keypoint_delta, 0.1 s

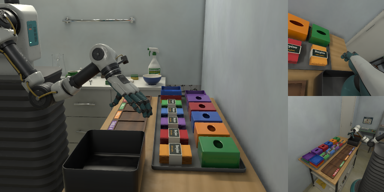R -52 317 894, 0 100 0, 82 0 -57, 96, tips 15 -36 106, 21 129 107, 4 131 108, -13 131 104, -30 123 86. Base. Camera 486, 0 28 96, 100 1 0

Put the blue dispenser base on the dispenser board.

R501499503500501500500501501t500500500i500500500m500500499r500500500l500502497 B510525523
